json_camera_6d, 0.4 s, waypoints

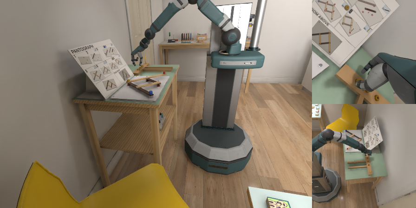R -142 -304 1281, 7 89 45, -97 -5 24, 15, tips 15 26 124, 15 67 126, 7 44 74. Base. Camera 1174, -7 -89 -46
{"arm": {"position": [-0.142, -0.304, 1.281], "rotation": [-0.239, 0.453, -0.859, -0.969, -0.049, 0.244], "gripper": 0.015, "thumb": [0.015, 0.026, 0.124], "index": [0.015, 0.067, 0.126], "middle": [0.007, 0.044, 0.074]}, "base": [0.000, 0.000, 0.000]}

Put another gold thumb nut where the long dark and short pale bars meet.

{"arm": {"position": [-0.142, -0.300, 1.299], "rotation": [-0.254, 0.451, -0.856, -0.965, -0.058, 0.255], "gripper": 0.015, "thumb": [0.015, 0.026, 0.124], "index": [0.015, 0.067, 0.126], "middle": [0.007, 0.044, 0.075]}, "base": [0.000, 0.000, 0.000]}
